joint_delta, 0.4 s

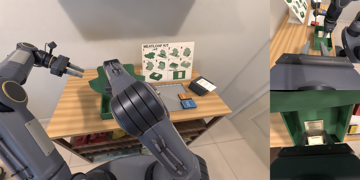R joints -65 55 -54 79 24 72 14, 470 35 112, 1 0 -100, -1 -100 0, 57. L joints 2 35 -20 56 45 102 -104, 550 215 260, -1 -82 -57, -100 0 2, 35. Torso joints 470. Base. Head -8 47. Camera 52 -9 623, 67 -10 -73, -14 -99 0

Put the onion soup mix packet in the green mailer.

R518590543508556412507498 L500500500503500498498500 T501 B500500500
